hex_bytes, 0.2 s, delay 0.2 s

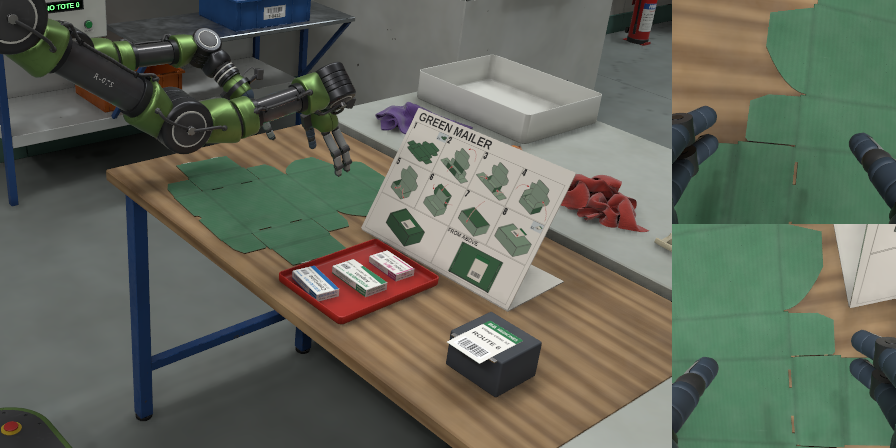R 36 807 1874, 18 95 27, 58 12 -81, 100, tips 0 -59 145, 12 58 147, -12 58 147. L -135 847 2105, 43 89 18, 58 -12 -80, 99, tips 0 59 146, 12 -58 147, -12 -58 147. Base. Camera 1748, 3 46 89, 100 -7 0

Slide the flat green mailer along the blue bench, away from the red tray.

7D180889D8008008003528008008008008008008008008007B77F088C800800800351800800800800800800800800800800800800
